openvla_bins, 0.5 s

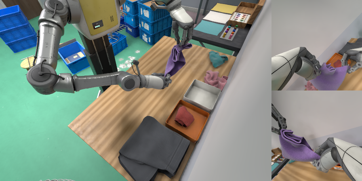R 155 -81 751, 50 -32 81, 85 36 -38, 1, tips 18 45 131, 24 62 134, 7 63 134, -11 60 131. L 214 -233 672, 13 67 73, -62 -52 59, 0, tips 17 -44 134, 25 -61 135, 6 -59 135, -11 -54 132. Base. Camera 1601, -7 -63 -78

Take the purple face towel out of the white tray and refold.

111 126 99 88 107 138 0 128 128 128 128 128 128 128 128 128 128 128 128 128 129 129 125 125 130 0 128 128 128 128 128 128 128 128 128 128 128 128 128 128 128
